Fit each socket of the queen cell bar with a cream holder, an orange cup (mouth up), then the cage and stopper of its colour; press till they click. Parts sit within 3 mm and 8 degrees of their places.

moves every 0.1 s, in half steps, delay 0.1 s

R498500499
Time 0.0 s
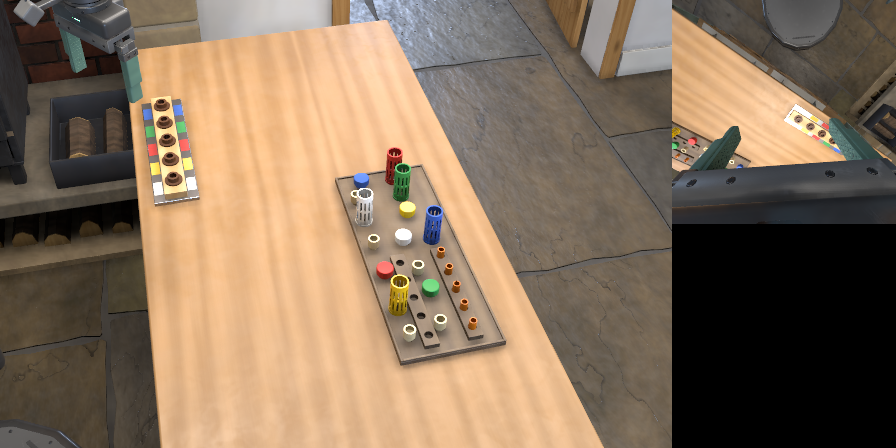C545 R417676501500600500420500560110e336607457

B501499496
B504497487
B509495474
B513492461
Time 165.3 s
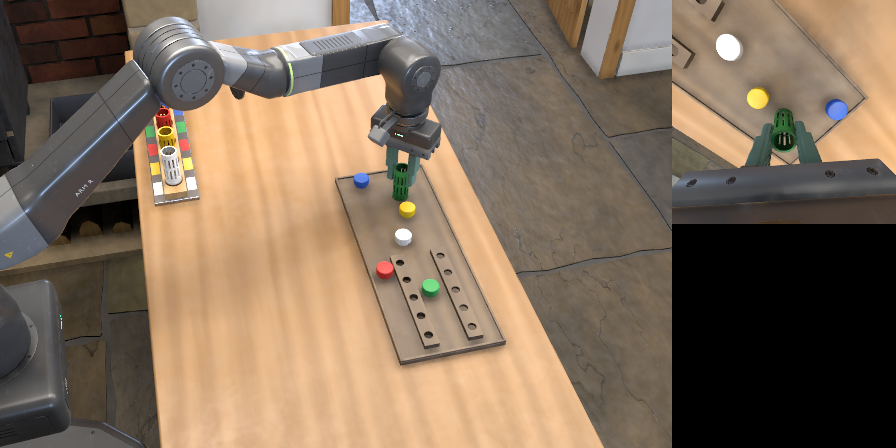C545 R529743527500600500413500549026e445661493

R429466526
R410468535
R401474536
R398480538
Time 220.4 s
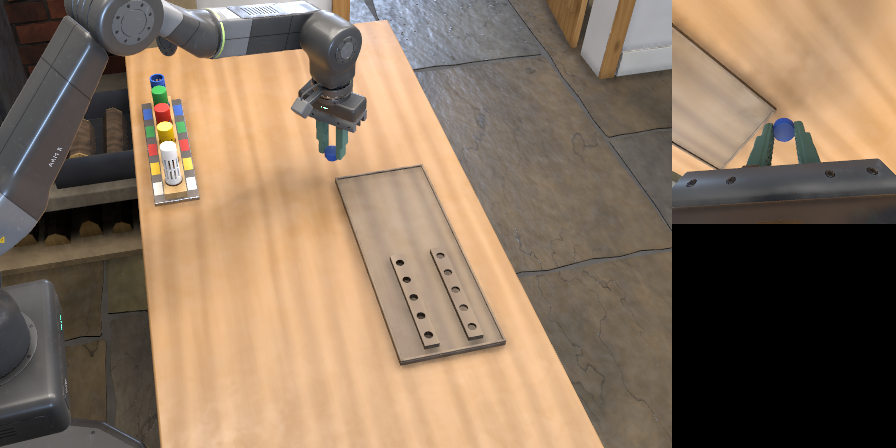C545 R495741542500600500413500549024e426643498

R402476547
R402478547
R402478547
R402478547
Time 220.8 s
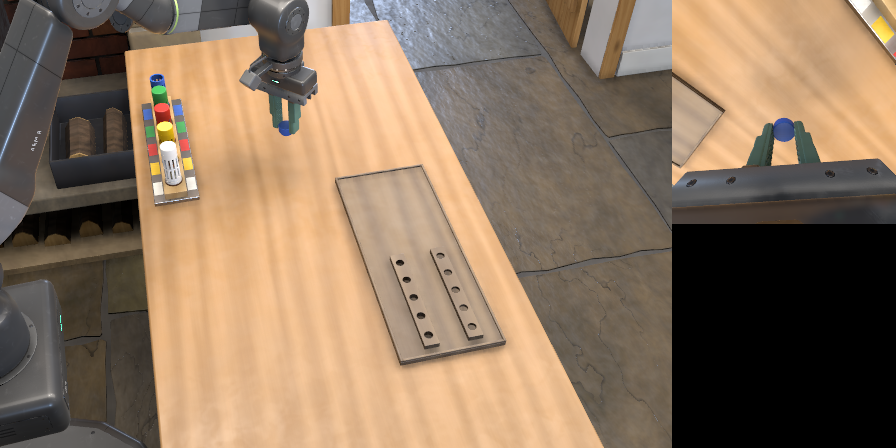C545 R474736553500600500413500549024e412635500

R402480547
R402480547
R401480549
R401482549
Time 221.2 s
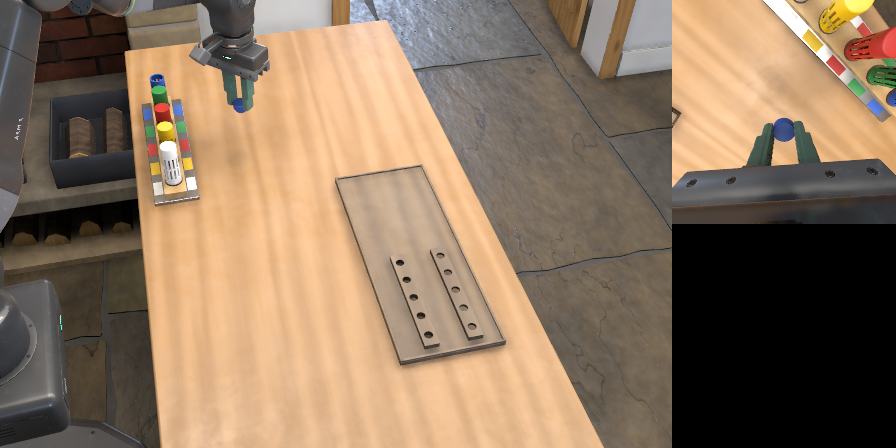C545 R453732565500600500413500549024e400630502

R402484547
R402482547
R402482547
R407486544
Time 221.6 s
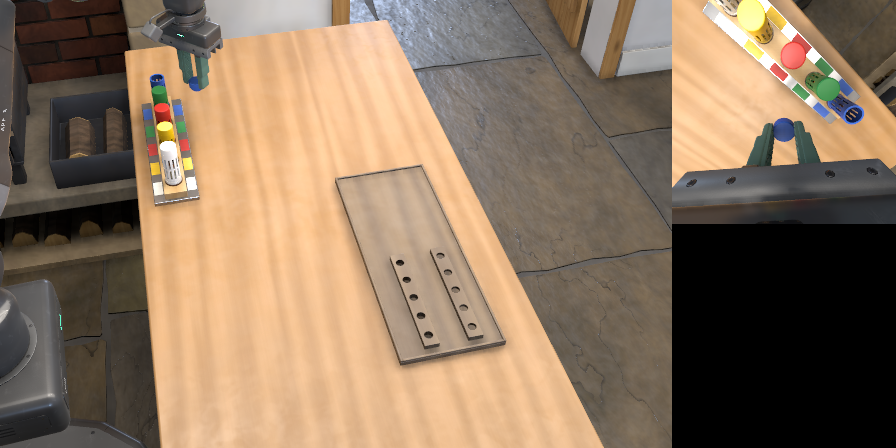C545 R431728576500600500413500549024e389628505

R416492541
R434498532
R452502521
R474502509
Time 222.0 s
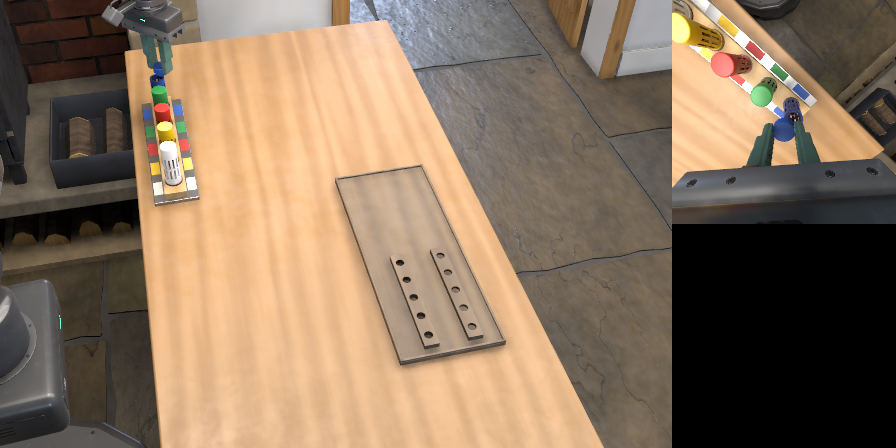C545 R415727585500600500413500549024e380629508

R493498502
R501498498
hold
hold
hold
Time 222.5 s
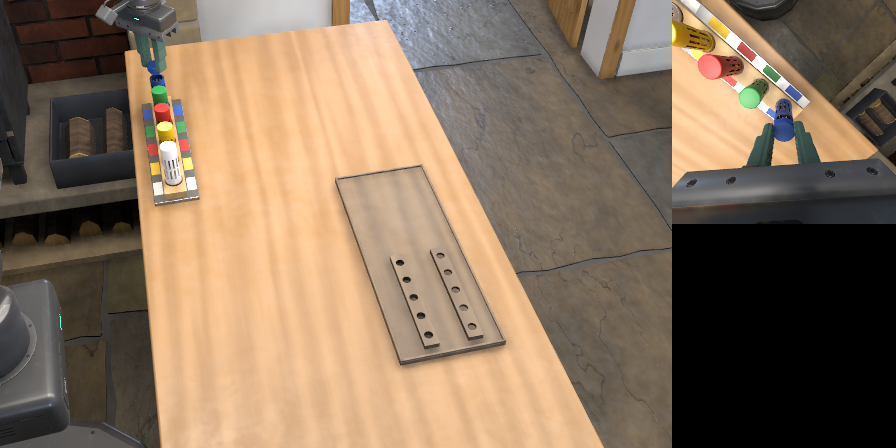C545 R413727586500600500413500549024e379629509

R501508498
R501518498
R499518497
R499512497
R499510497
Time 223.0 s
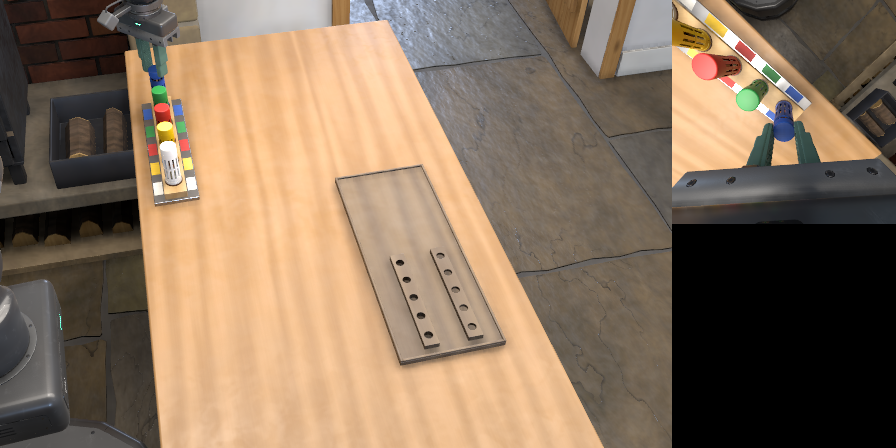C545 R413730586500600500413500549024e379630510

R501510498
R501512498
R499516497
R499522497
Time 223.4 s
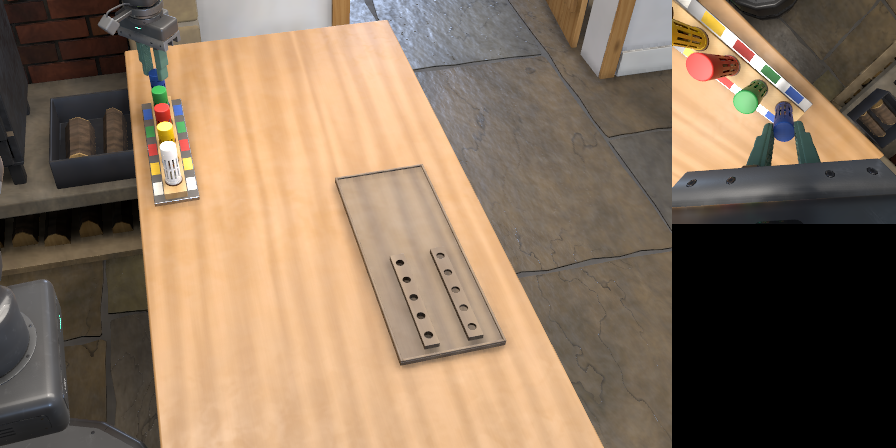C545 R413732586500600500413500549024e380630510

R499526497
R499528497
hold
hold
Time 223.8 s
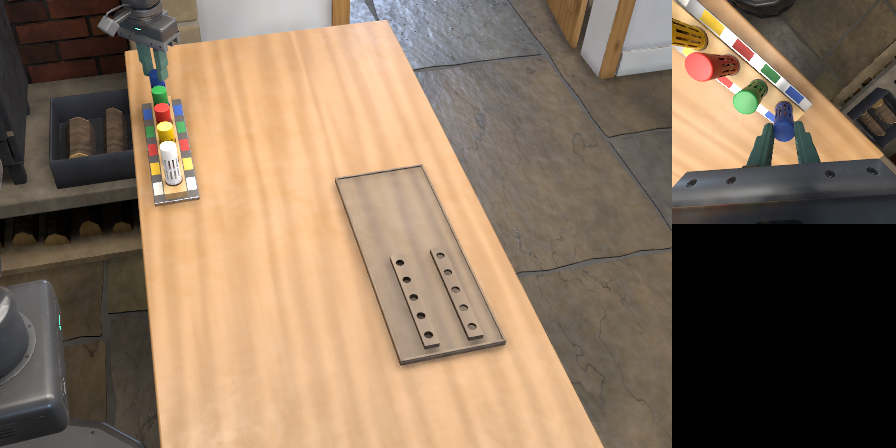C545 R413732586500600501413500549024e380631511

R499516497497500501517
R499506497
R499502497
hold
hold
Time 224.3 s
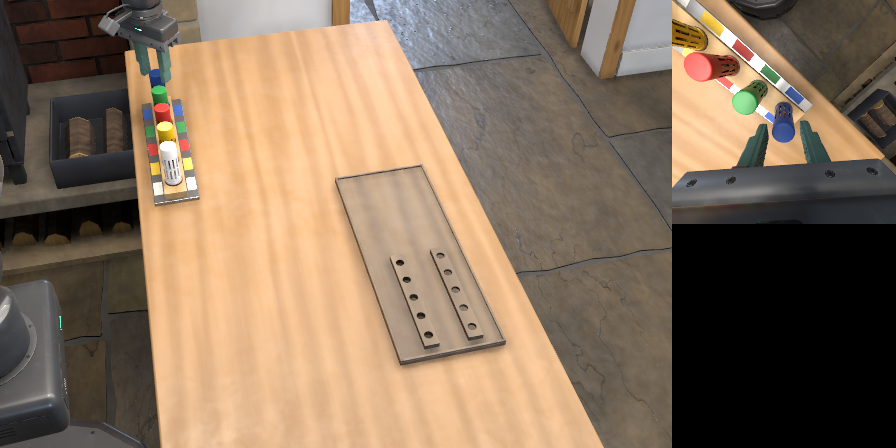C545 R413733586500600500413500549041e380631511

hold
hold
hold
R501480498
R499458497
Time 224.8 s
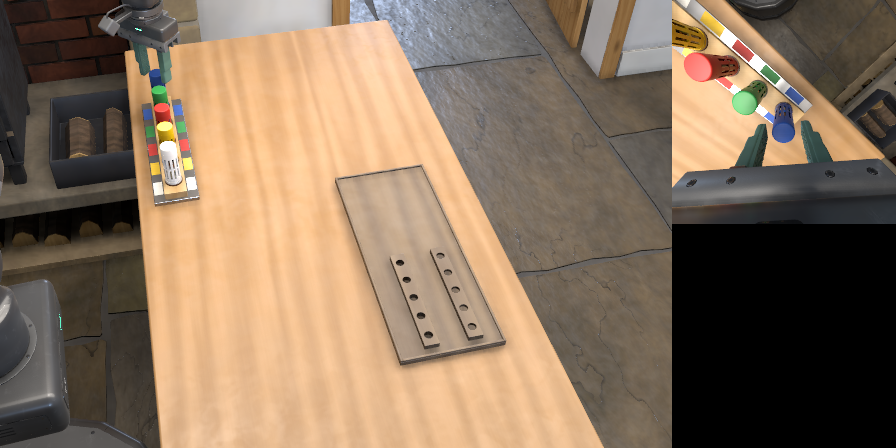C545 R413733586500600500413500549041e380631511

R497436491
R493426483
R487420469
R481422454
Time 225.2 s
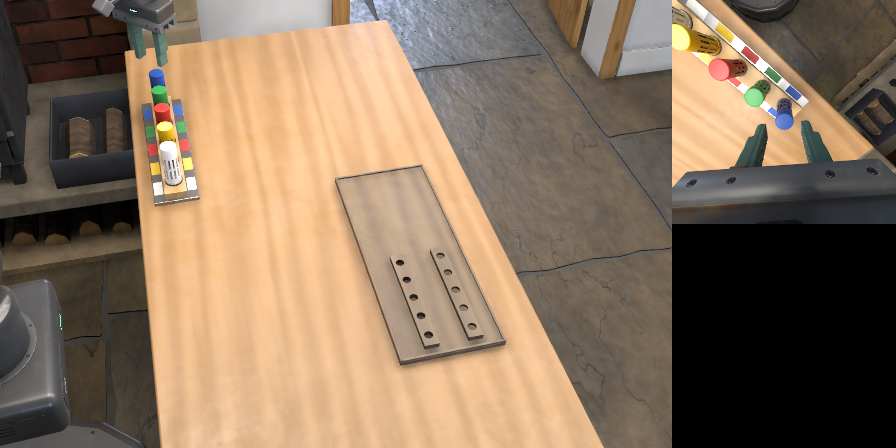C545 R412721584500600500413500549041e378626505

R478434443
R476450442
R480468456
R488482471
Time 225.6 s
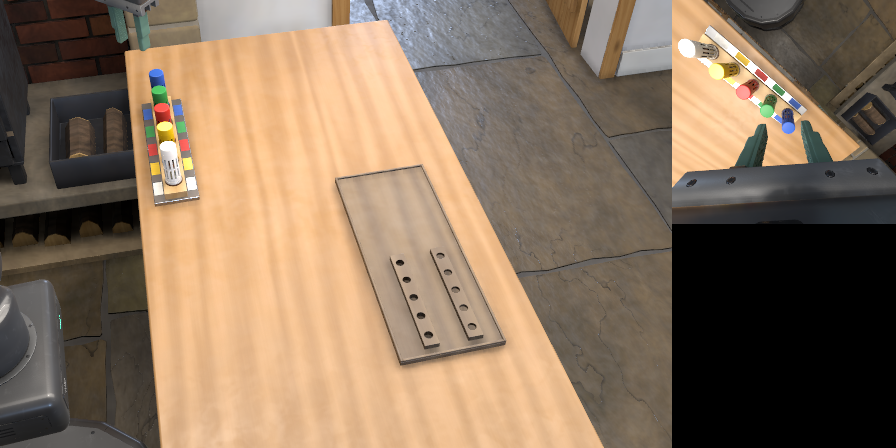C545 R407706573500600500413500549041e374618492

R497494484
R500498494
hold
hold
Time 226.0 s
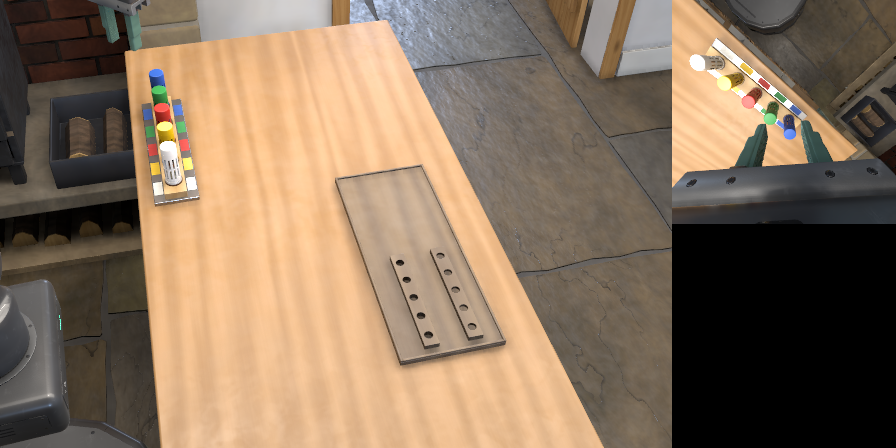C545 R406704570500600500413500549041e373616488

hold
hold
hold
hold
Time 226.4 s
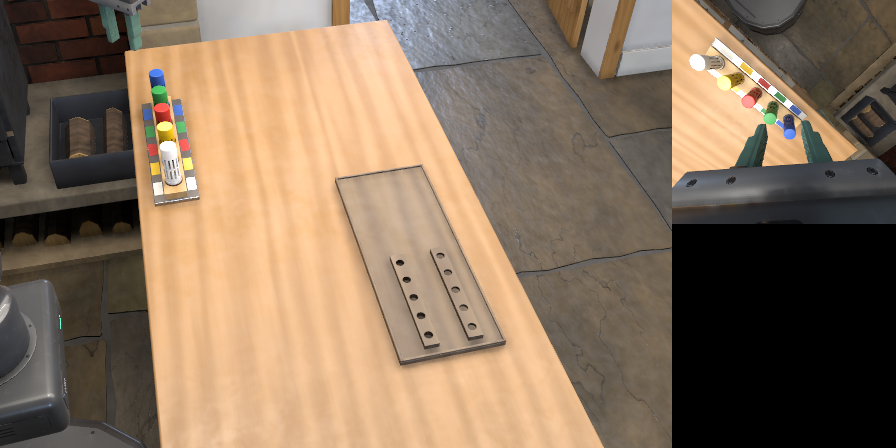C545 R406704570500600500413500549041e373616488

hold
hold
hold
hold
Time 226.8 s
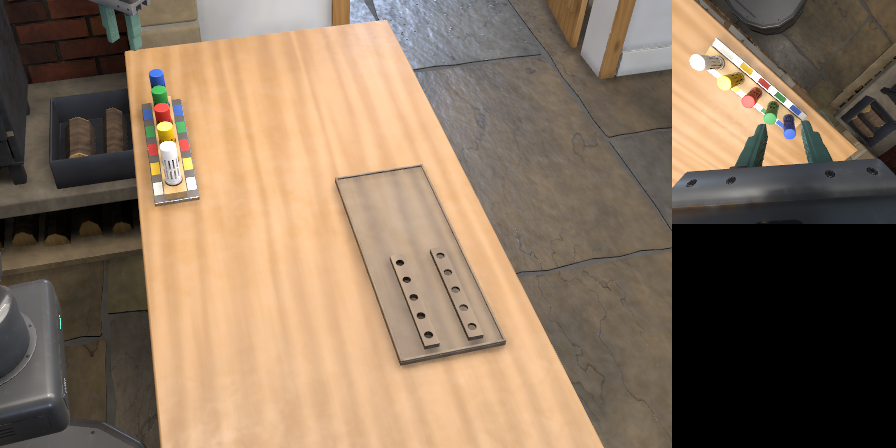C545 R406704570500600500413500549041e373616488

done
